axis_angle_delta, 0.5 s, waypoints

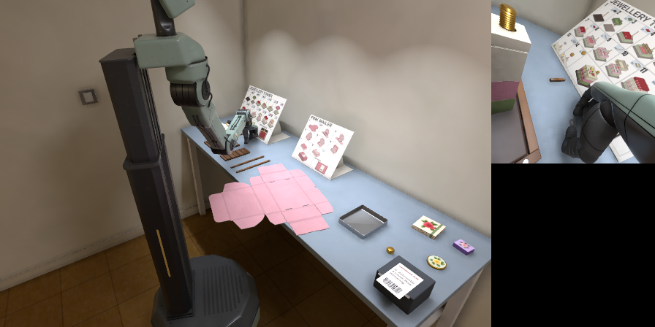R 370 643 -2, 0 0 -100, 50 87 0, 13, tips 22 33 129, 24 79 130, 8 52 89, -13 48 80. Base. Camera 137 -1033 824, 10 86 -50, 99 -15 -5

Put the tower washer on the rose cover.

position: 0.0 -0.1 -0.2; rotation: -0.63 -0.23 0.74 0.7; gripper: 0.5; thumb: 0.0 0.5 0.0; index: 0.1 -0.8 0.0; middle: 0.0 0.0 0.0; ring: 0.0 0.0 0.0
base: 0.0 0.0 0.0
